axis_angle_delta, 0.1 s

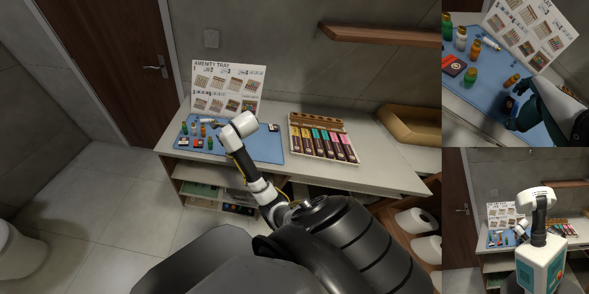R 437 -355 80, 0 0 -100, 80 -60 0, 62, tips 15 8 124, 24 85 125, 6 85 125, -10 40 66, -21 39 60. Base. Head -32 47. Camera 81 -44 579, 55 -36 -76, -52 -85 2

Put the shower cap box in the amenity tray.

position: 0.3 -2.6 -0.6; rotation: 0.15 0.11 -0.98 0.6; gripper: 6.2; thumb: 0.0 0.0 0.0; index: 0.0 0.0 0.0; middle: 0.0 0.0 0.0; ring: 0.0 0.0 -0.1; little: 0.0 0.0 0.0
base: 0.0 0.0 0.0
